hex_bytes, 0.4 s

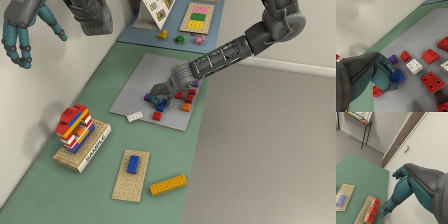R -290 325 466, 0 100 0, -47 0 -88, 96, tips 15 -12 123, 21 106 124, 4 106 125, -13 107 122. L -33 769 699, 0 100 -1, 94 0 -33, 30, tips 15 -22 124, 24 -66 126, 6 -68 125, -10 -40 66. Base. Camera 800, 0 77 64, 100 0 0

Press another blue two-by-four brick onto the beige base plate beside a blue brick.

8008008008008008000008008008008008008008008008008008008007CE802719800800800E458336457367E28DD7B77F78CA7A88007FF7C9800800800
